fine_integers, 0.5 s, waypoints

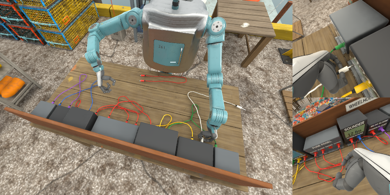R 454 -285 983, -1 83 -56, 74 -38 -56, 15, tips 17 26 106, 17 68 107, 7 44 74. L 597 314 856, 30 -52 -80, 7 -83 56, 2, tips 17 -35 105, 21 -57 108, 6 -46 62. Base. Camera 863 68 1672, -49 -16 -86, -27 96 -3
45366,-28533,98253,-20194,-8943,-4603,1456,1702,2624,10648,1737,6790,10741,657,4371,7397,59677,31405,85596,25326,2031,3655,154,1734,-3496,10535,2089,-5736,10792,624,-4565,6220,0,0,0

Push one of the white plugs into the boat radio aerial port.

45388,-28543,98249,-20192,-8943,-4603,1458,1706,2633,10647,1715,6862,10767,658,4372,7408,60117,31391,85671,25329,2113,3816,7,1988,-5507,9333,2240,-3726,9386,626,-4531,6144,2,-1,-1
